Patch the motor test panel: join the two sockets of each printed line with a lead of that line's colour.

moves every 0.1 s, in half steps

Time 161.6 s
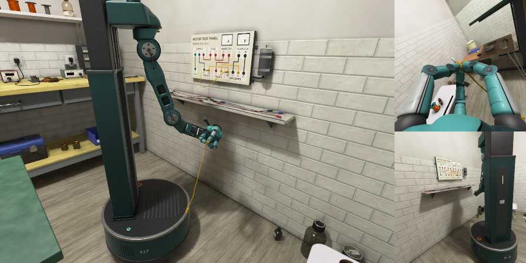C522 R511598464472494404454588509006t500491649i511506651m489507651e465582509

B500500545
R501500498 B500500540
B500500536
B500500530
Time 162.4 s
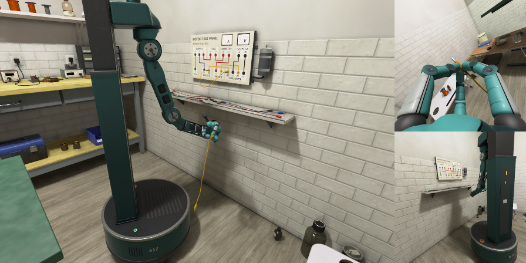C522 R517598481490494401453588500006t500491649i511506651m489507651e462582517

hold
hold
hold
hold
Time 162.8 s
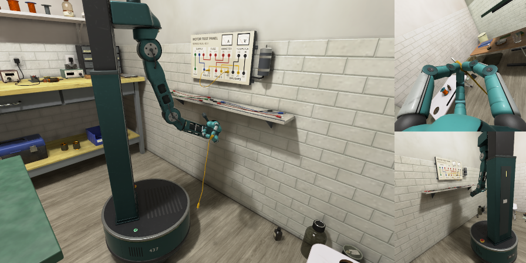C522 R517598481490494401453588500006t500491649i511506651m489507651e462582517

hold
hold
hold
R504494512503496499500
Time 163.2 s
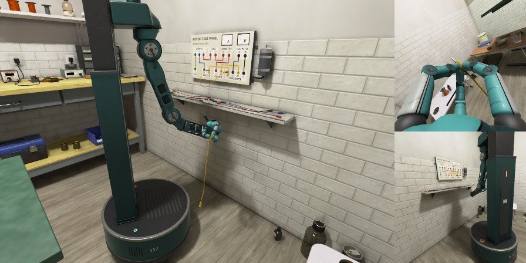C522 R517598481490495401453588500006t500491649i511506651m489507651e462582517

R511484527508494498500
R519472548515488495500
R523460567523482494500
R527450587533476493500
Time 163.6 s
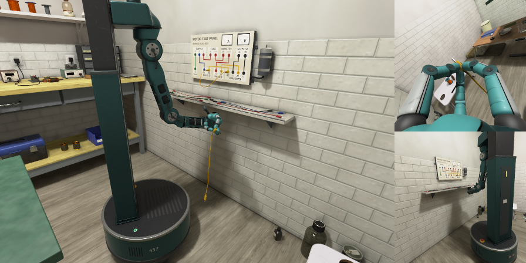C522 R521592493501509400456589508006t500491649i511506651m489507651e459582519

R529442598542472491500
R532436602544466491500
R532432602543464492500
R527424594541464496500
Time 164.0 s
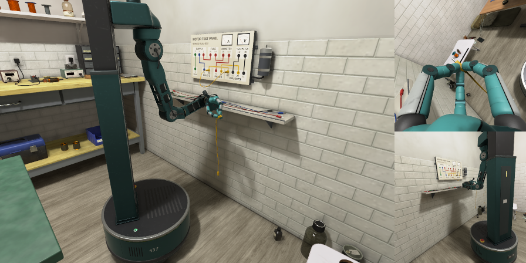C522 R529579515526539412456586525006t500491649i511506651m489507651e458582524

R522416584540466497500
R514402566542470494500
R507390552543474492500
R499380535543478490500
